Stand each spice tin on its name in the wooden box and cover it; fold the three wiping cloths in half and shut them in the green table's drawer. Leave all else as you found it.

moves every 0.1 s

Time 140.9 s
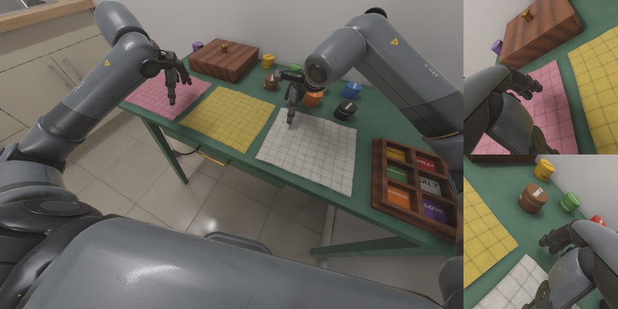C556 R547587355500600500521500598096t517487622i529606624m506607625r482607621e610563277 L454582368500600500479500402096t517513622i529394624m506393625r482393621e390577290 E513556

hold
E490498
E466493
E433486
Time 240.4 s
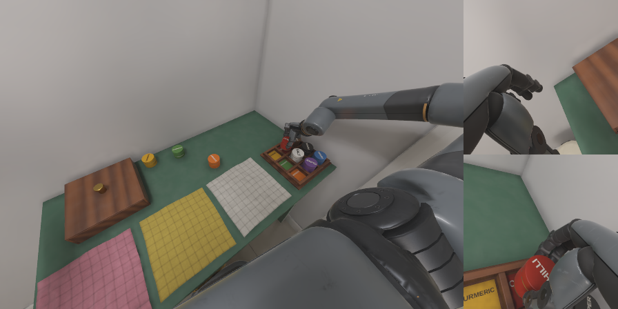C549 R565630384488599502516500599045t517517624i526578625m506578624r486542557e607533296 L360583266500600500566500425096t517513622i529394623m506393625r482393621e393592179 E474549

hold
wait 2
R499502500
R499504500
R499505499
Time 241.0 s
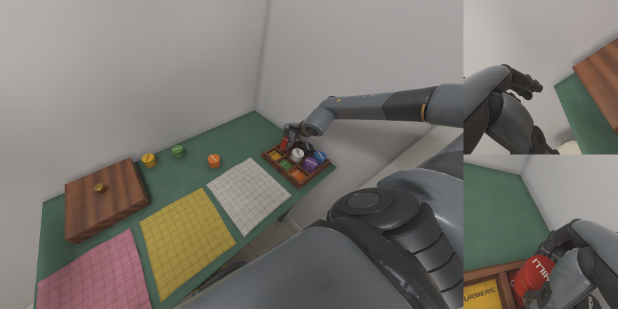C549 R565631384488599502516500599045t517517624i526578625m506578624r486542557e607533297 L360583266500600500566500425096t517513622i529394623m506393625r482393621e393592179 E474549

R500505499
R500505500
R500505500
R500505500
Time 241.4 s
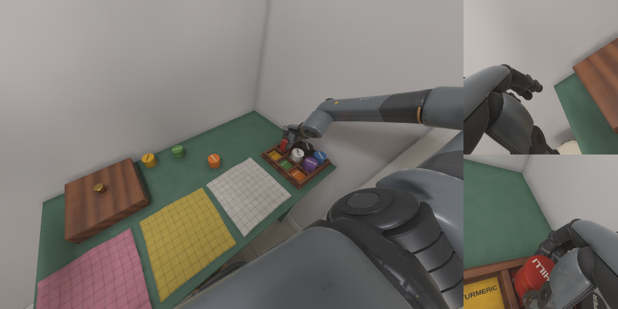C549 R564633383488599502516500599045t517517624i526578625m506578624r486542557e607535298 L360583266500600500566500425096t517513622i529394623m506393625r482393621e393592179 E474549

R500505500
R500505500
R500504500
R500504500
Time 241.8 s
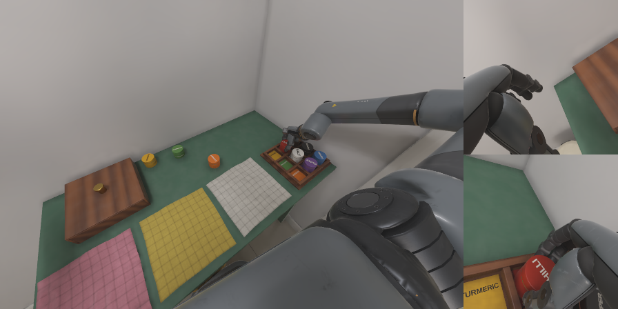C549 R564635384488599502516500599045t517517624i526578625m506578624r486542557e607536299 L360583266500600500566500425096t517513622i529394623m506393625r482393621e393592179 E474549

R500504500
R500499500
R500499500
hold
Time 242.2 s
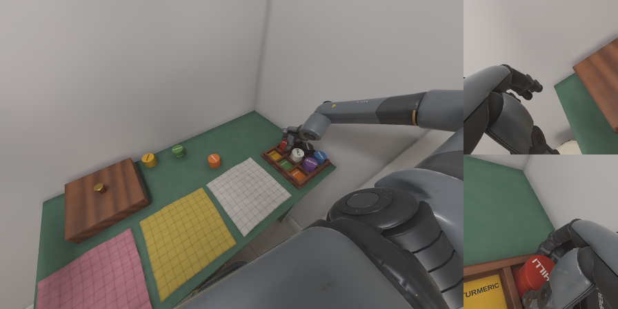C549 R564635384488599502516500599045t517517624i526578625m506578624r486542557e607536299 L360583266500600500566500425096t517513622i529394623m506393625r482393621e393592179 E474549

hold
hold
hold
Rt502516497i500492499m500492498
R501500500t501506500i500497500m500497500
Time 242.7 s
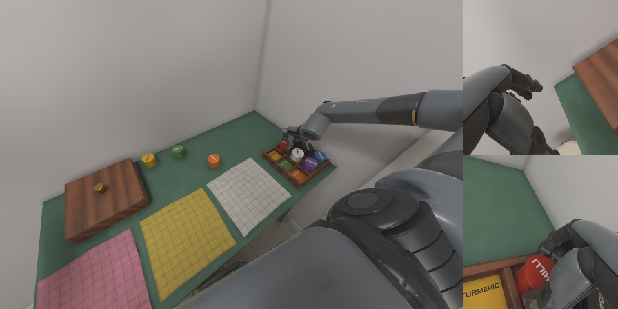C549 R564635384488599502516500599045t517517624i526578625m506578624r486542557e607536299 L360583266500600500566500425096t517513622i529394623m506393625r482393621e393592179 E474549

Rt500499500i500501500m500501500
Ri500501500
Rt500499500i500502500m500502500
Rt500499500i500502500m500502500
Rt500495500i500505500m500505500r500500501
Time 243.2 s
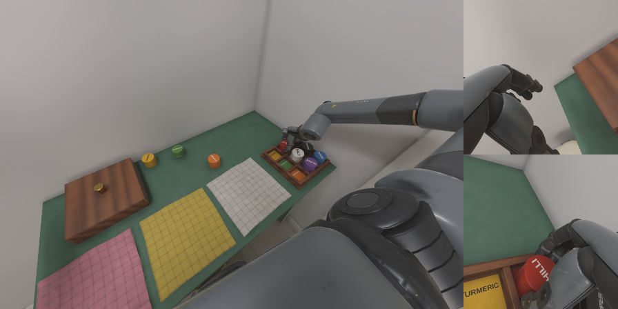C549 R565635384488599502516500599051t517514624i527581625m506581625r486542557e607536299 L360583266500600500566500425096t517513622i529394623m506393625r482393621e393592179 E474549

Rt500492500i501507500m500507500r500499505
Rt500493500i500505500m500505500
Rt500496500r500499505
Rt500499500r500499505
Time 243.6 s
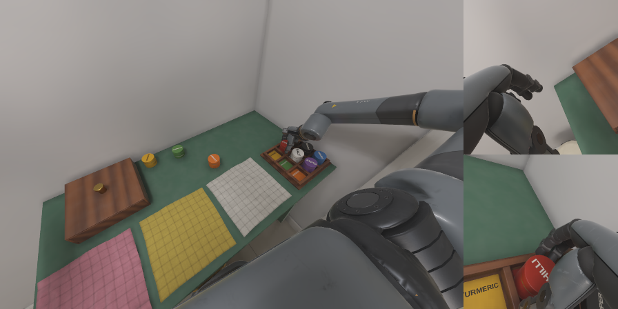C549 R565635384488599502516500599063t517507624i527586625m506587625r487541562e607536299 L360583266500600500566500425096t517513622i529394623m506393625r482393621e393592179 E474549

Rr500499505
hold
hold
R500495500
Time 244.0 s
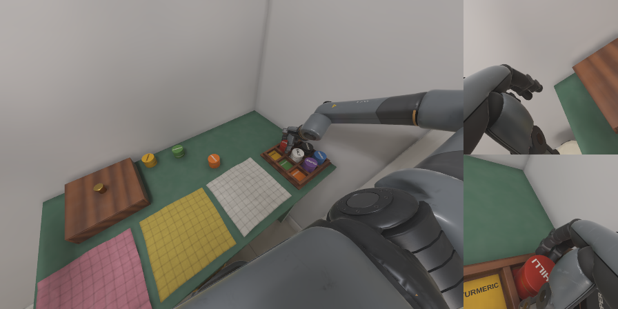C549 R565635383488599502516500599063t517507624i527586625m506587625r487540566e607536299 L360583266500600500566500425096t517513622i529394623m506393625r482393621e393592179 E474549

R500489500
R499481500
R498477499
R494477498
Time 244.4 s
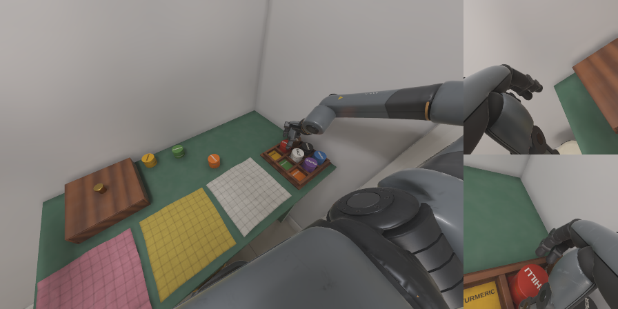C549 R564627383488599502516500599063t517507624i527586625m506587625r487540566e607532296 L360583266500600500566500425096t517513622i529394623m506393625r482393621e393592179 E474549

R487481496500499500500
R477488495500498499500
R470494494500497499500
R467499493499497499500
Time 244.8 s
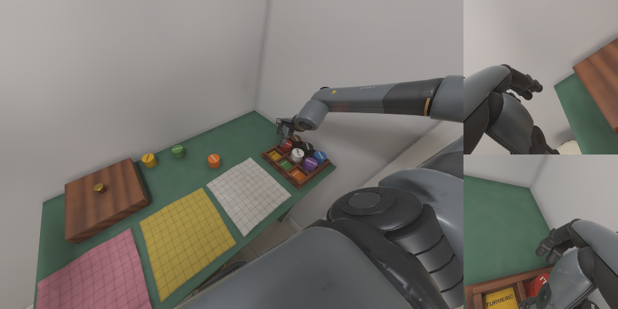C549 R553622381489599502512499599063t517507624i527586625m506587625r487540566e606531296 L361583266500600500566500425096t517513622i529394623m506393625r482393621e393592179 E474549

R467500492499497498500
R466500492500497498500
R466500492500497499500
R466500492500497499500
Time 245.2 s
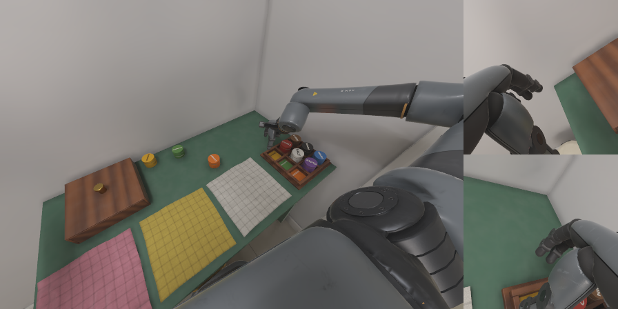C549 R539622377491600501508500600063t517507624i527586625m506587625r487540566e605537301 L361583266500600500566500425096t517513622i529394623m506393625r482393621e393592179 E474549

R466499493500497499500
R466500492500497498500
R466500492500497498500
R466499492500496499500
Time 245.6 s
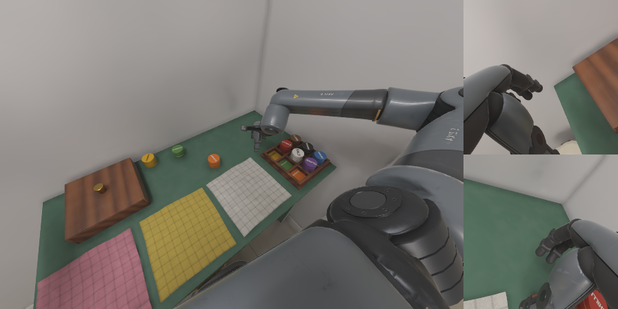C549 R523622374494600501503500600063t517507624i527586625m506587625r487540566e602544309 L361583266500600500566500425096t517513622i529394623m506393625r482393621e393592179 E474549

R466500492500497499500
R466500492500497499500
R466500492500497499500e481514520
R466500492500497499500e481514520
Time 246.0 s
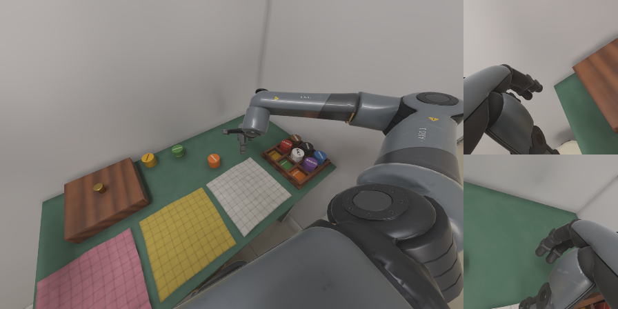C549 R508622370495600500499500600063t517507624i527586625m506587625r487540566e595551317 L360583266500600500566500425096t517513622i529394623m506393625r482393621e393592179 E474549

R466499492500497499500
R467500492500497498500
R467500492500497498500
R466499492500497499500
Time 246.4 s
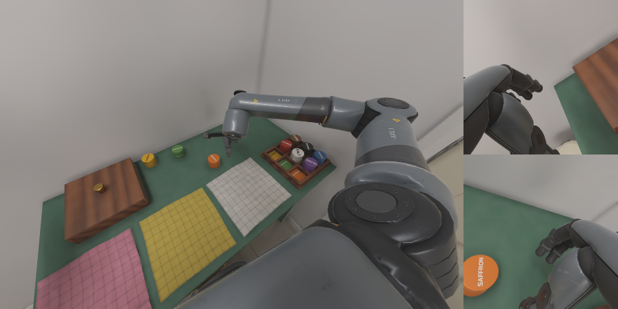C549 R494622366498600500494500600063t517507624i527586625m506587625r487540566e585558325 L360583266500600500566500425096t517513622i529394623m506393625r482393621e393592179 E474549

R466500492500497499500
R468502492500496499500
R471505494500497499500
R481515495500498499500
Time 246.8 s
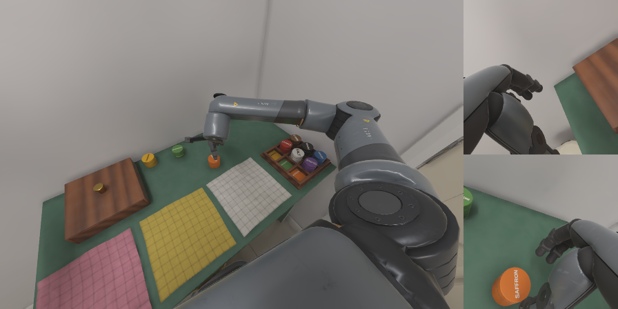C549 R480624363500600500490500599063t517507624i527586625m506587625r487540566e573564331 L361583266500600500566500425096t517513622i529394623m506393625r482393621e393592179 E474549

R490524497
R497527499
R500525500
R500520500
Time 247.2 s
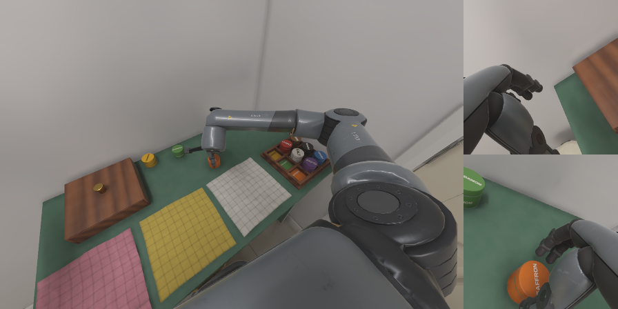C549 R479635363500600500489500599063t517507624i527586625m506587625r487540566e570569331 L360583266500600500566500425096t517513622i529394623m506393625r482393621e393592179 E474549

R500514500
R500507500
hold
hold
hold
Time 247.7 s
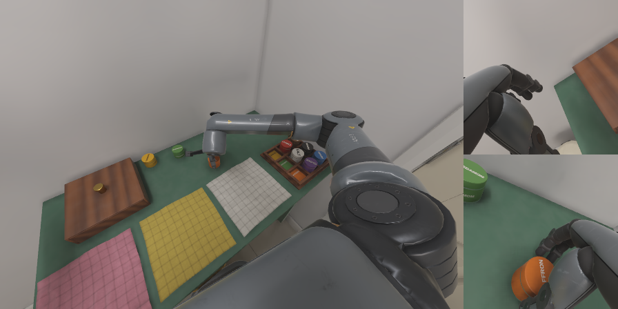C549 R479638363500600500489500599063t517507624i527586625m506587625r487540566e569570331 L360583266500600500566500425096t517513622i529394623m506393625r482393621e393592179 E474549

Rt500505500i500495500m500494500
Rt500510500i499489500m500489500
Rt500511500i499489500m500488500
Rt500510500i500495500m500495500
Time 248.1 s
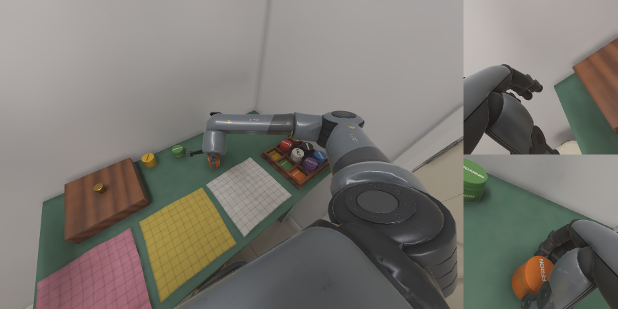C549 R479638363500600500489500599048t517513624i526577625m506577625r487540566e569570331 L361583266500600500566500425096t517513622i529394623m506393625r482393621e393592179 E474549

Rt500499500m500499500
Rt500507499i500496499m500497499r500500499
Rt501514498i499492499m500492498r500500497
Rt501520496i499490498m500490497
Rt501519497r500500497
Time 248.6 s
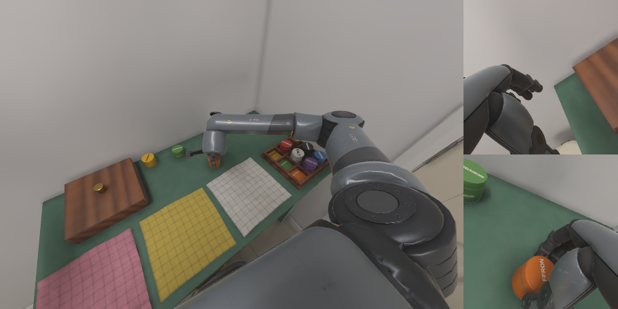C549 R479638363500600500489500599046t517515624i526577625m506577624r487540564e569570331 L361583266500600500566500425096t517513622i529394623m506393625r482393621e393592179 E474549

Rt501520496i499488498m500489497r500500497
hold
Rt502520497r500500497
Rr500500497
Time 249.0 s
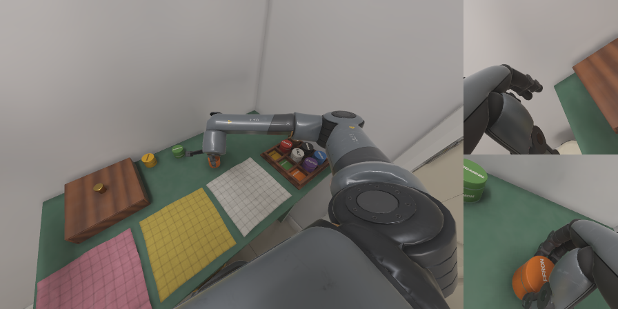C549 R479638363500600500489500599045t516515623i526576624m506576624r487540561e569570331 L361583266500600500566500425096t517513622i529394623m506393625r482393621e393592179 E474549

R500497499
R500492500r500501498
R500485500
R500478500
